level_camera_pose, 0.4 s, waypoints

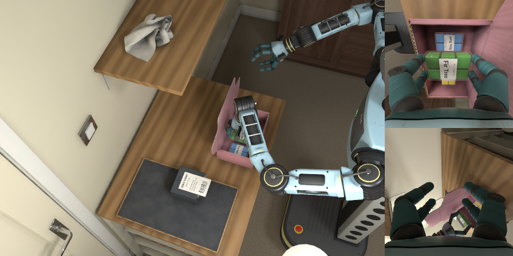R 193 1281 1071, -83 55 -7, 55 82 -13, 54, tips 19 -35 131, 19 35 131, -19 35 131, -19 -35 131. L 110 1390 774, 0 100 1, -94 0 35, 78, tips 19 46 131, 19 -48 131, -19 -48 131, -19 46 131. Base. Camera 1517, -6 86 50, 100 7 0
R548820518417555493555582487054t500500500i500500500m500500500r500500500 L528847444500600501406500535078t500500500i500500500m500500500r500500500 B500500500

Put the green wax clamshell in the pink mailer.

L528857443500600501406500534063t500486500i500523499m500522499r500478499
